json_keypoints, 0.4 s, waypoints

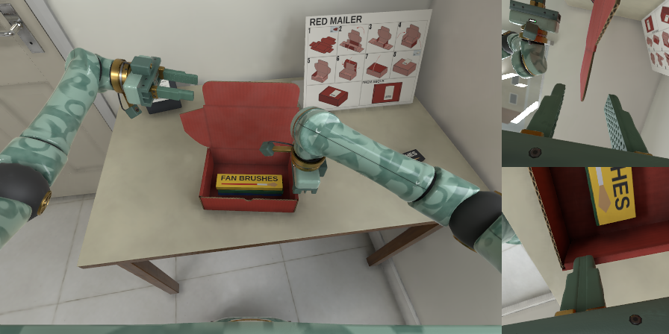R 436 -116 88, 0 0 -100, 100 -2 0, 0. L 581 134 280, -3 -99 -16, 100 -3 0, 45. Base. Head 0 55. Camera 128 0 619, 57 0 -82, 0 -100 0
{"right": {"points": [435.7, -115.6, 207.9, 425.8, -115.3, 87.8, 445.8, -115.7, 87.9]}, "left": {"points": [584.8, 252.0, 299.4, 613.7, 132.6, 280.1, 548.8, 134.6, 279.8]}, "base": [0.0, 0.0, 0.000], "head": [0.000, 0.959]}

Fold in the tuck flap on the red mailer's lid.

{"right": {"points": [435.5, -115.1, 201.9, 425.6, -115.2, 81.9, 445.9, -115.5, 81.9]}, "left": {"points": [583.9, 226.0, 299.1, 610.2, 106.9, 280.1, 552.3, 108.3, 279.8]}, "base": [-0.3, -0.1, 0.000], "head": [0.003, 0.960]}
